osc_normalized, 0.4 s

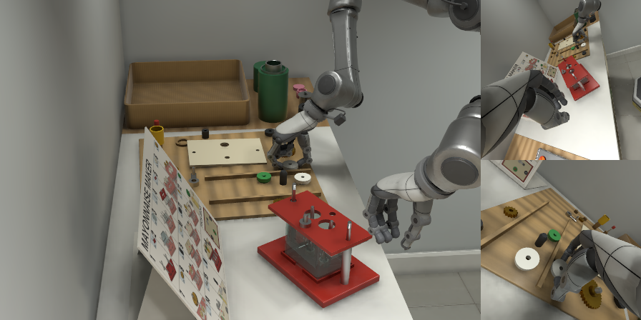R 413 -484 18, 0 -1 -100, 90 -43 1, 21, tips 15 23 122, 18 73 123, 7 47 74, -11 43 66. L 653 115 248, 0 1 -100, -6 100 1, 14, tips 16 -35 134, 25 -66 135, 6 -66 135, -11 -66 131. Base. Camera 1401 765 925, -49 -72 -49, -83 56 0

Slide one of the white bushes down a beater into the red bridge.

[0.004, 0.006, 0.043, 0.000, 0.000, 0.000, 0.89, 0.000, 0.000, 0.000, 0.000, 0.000, 0.000, 0.000, 0.000, -0.018, 0.000, 0.010, -0.024, 0.000, 0.000, 0.000, 0.000, 0.000, 0.000, 0.73, 0.000, 0.000, 0.000, 0.000, 0.000, 0.000, 0.000, 0.000, 0.000, 0.000, 0.000, 0.000, 0.000, 0.000, 0.000]
